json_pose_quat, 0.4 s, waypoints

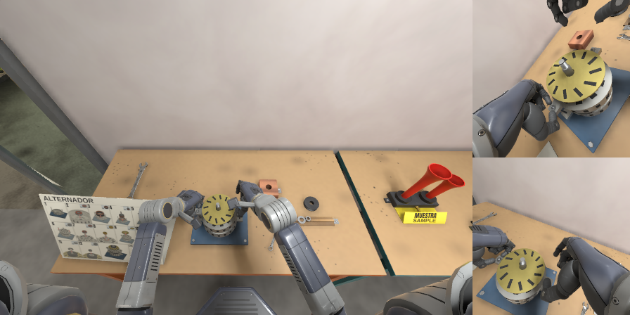R 419 -1 197, 5 40 -91, 100 1 6, 33, tips 16 14 110, 15 80 110, 7 43 74, -10 40 66, -21 39 59. L 420 155 117, -1 0 -100, -91 42 1, 6, tips 18 -32 106, 18 -62 108, 7 -43 74, -10 -40 66, -22 -39 59. Base. Head 0 50. Camera 110 1 809, 64 0 -77, 0 -100 0
{"right": {"position": [0.419, -0.001, 0.197], "rotation": [0.126, -0.684, -0.699, -0.165], "gripper": 0.033, "thumb": [0.016, 0.014, 0.110], "index": [0.015, 0.080, 0.110], "middle": [0.007, 0.043, 0.074], "ring": [-0.010, 0.040, 0.066], "little": [-0.021, 0.039, 0.059]}, "left": {"position": [0.420, 0.155, 0.117], "rotation": [0.003, 0.540, -0.842, -0.004], "gripper": 0.006, "thumb": [0.018, -0.032, 0.106], "index": [0.018, -0.062, 0.108], "middle": [0.007, -0.043, 0.074], "ring": [-0.010, -0.040, 0.066], "little": [-0.022, -0.039, 0.059]}, "base": [0.000, 0.000, 0.000], "head": [0.001, 0.871]}

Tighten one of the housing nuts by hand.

{"right": {"thumb": [0.016, 0.013, 0.109], "little": [-0.021, 0.039, 0.060]}, "left": {"position": [0.418, 0.154, 0.118], "rotation": [-0.002, 0.735, -0.678, -0.003], "thumb": [0.018, -0.032, 0.107], "index": [0.018, -0.063, 0.108], "little": [-0.022, -0.039, 0.060]}}
